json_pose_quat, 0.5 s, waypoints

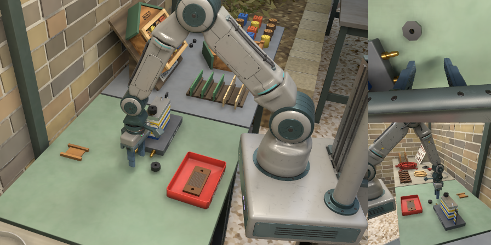R 501 -93 52, -1 0 -100, 39 92 0, 50. Base. Camera 339 897 944, 1 -80 -60, -100 -5 5
{"arm": {"position": [0.501, -0.093, 0.052], "rotation": [0.003, -0.198, -0.980, 0.000], "gripper": 0.050}, "base": [0.000, 0.000, 0.000]}

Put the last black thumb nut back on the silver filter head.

{"arm": {"position": [0.445, -0.092, 0.057], "rotation": [0.000, -0.226, -0.974, 0.000]}}
